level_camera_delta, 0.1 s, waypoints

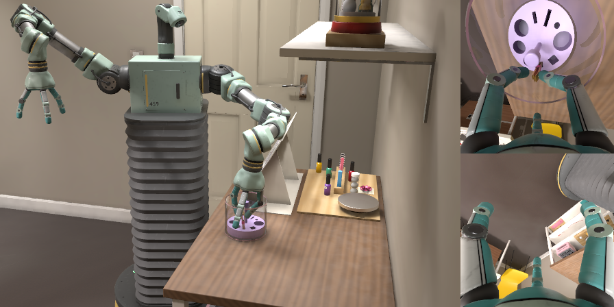R -631 401 1629, 0 100 0, 100 0 0, 142, tips 0 -82 147, 71 41 147, -71 41 147. L 46 645 1370, -15 99 2, 96 14 25, 75, tips 0 11 146, 20 -13 147, -89 -51 135. Base. Camera 730, 0 31 95, 100 -1 0

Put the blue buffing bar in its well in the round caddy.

R500500500500500500500 L500498500500500500501t500500500i501500500m500500500 B500500499
